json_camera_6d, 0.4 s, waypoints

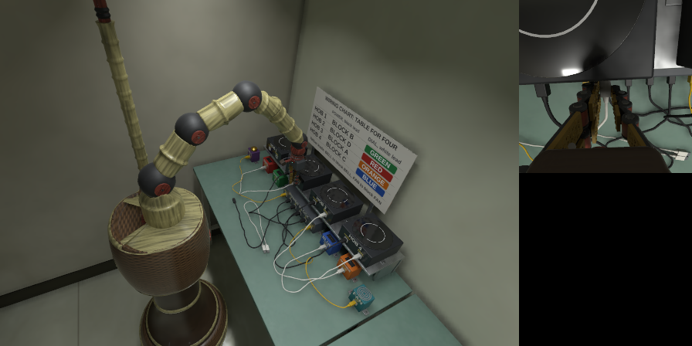R 188 48 1482, -1 73 68, 43 62 -66, 15. Base. Camera 1164, 7 -75 -65
{"arm": {"position": [0.188, 0.048, 1.482], "rotation": [0.905, -0.287, 0.315, 0.426, 0.618, -0.661], "gripper": 0.015}, "base": [0.000, 0.000, 0.000]}

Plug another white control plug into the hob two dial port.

{"arm": {"position": [0.199, 0.045, 1.487], "rotation": [0.904, -0.294, 0.311, 0.428, 0.618, -0.660], "gripper": 0.000}, "base": [0.000, 0.000, 0.000]}
